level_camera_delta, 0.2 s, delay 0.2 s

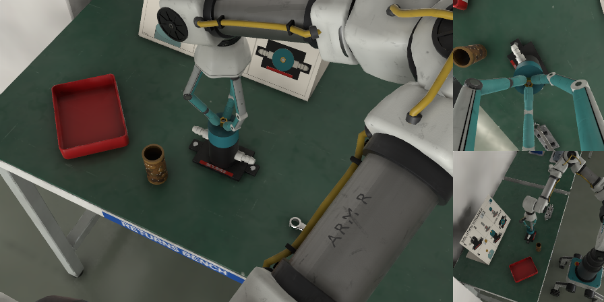R -6 723 556, 0 100 0, 100 0 6, 8, tips 0 -10 199, 9 6 199, -9 6 199. Base. Camera 845, 0 83 56, 100 0 0

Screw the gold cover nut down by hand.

R500498499501547499492t500510497i487493494m513492494 B500500500
